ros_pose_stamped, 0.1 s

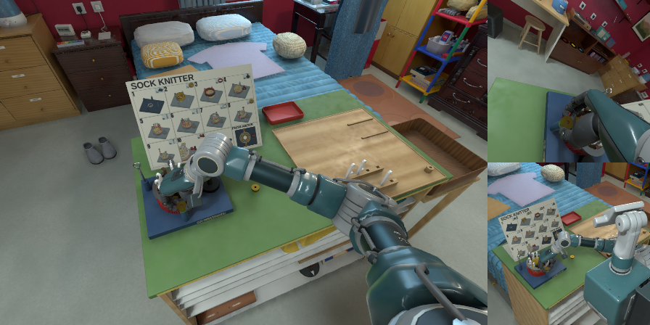R 519 7 95, 1 0 -100, 45 89 0, 19, tips 16 29 124, 24 63 125, 6 63 125, -10 41 63, -21 39 56. Base. Head -20 47. Camera 128 -30 649, 64 -23 -73, -34 -94 0
pose: {position: {x: 0.5189, y: 0.0067, z: 0.0955}, orientation: {x: 0.233, y: 0.972, z: -0.001, w: 0.004}}
gripper: {position: 0.0186}
thumb: {thumb_x: 0.0162, thumb_y: 0.0294, thumb_z: 0.1240}
index: {index_x: 0.0238, index_y: 0.0628, index_z: 0.1251}
middle: {middle_x: 0.0055, middle_y: 0.0631, middle_z: 0.1254}
ring: {ring_x: -0.0097, ring_y: 0.0406, ring_z: 0.0625}
little: {little_x: -0.0209, little_y: 0.0395, little_z: 0.0561}
base: {forward: 0.0000, left: 0.0000, turn_left: 0.000}
head: {pan: -0.349, tilt: 0.821}

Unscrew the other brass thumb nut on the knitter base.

pose: {position: {x: 0.5191, y: 0.0062, z: 0.0970}, orientation: {x: -0.009, y: 1.000, z: 0.000, w: 0.004}}
gripper: {position: 0.0034}
thumb: {thumb_x: 0.0162, thumb_y: 0.0444, thumb_z: 0.1200}
index: {index_x: 0.0228, index_y: 0.0548, index_z: 0.1231}
middle: {middle_x: 0.0055, middle_y: 0.0553, middle_z: 0.1225}
ring: {ring_x: -0.0097, ring_y: 0.0406, ring_z: 0.0595}
little: {little_x: -0.0209, little_y: 0.0395, little_z: 0.0541}
base: {forward: 0.0001, left: -0.0001, turn_left: 0.000}
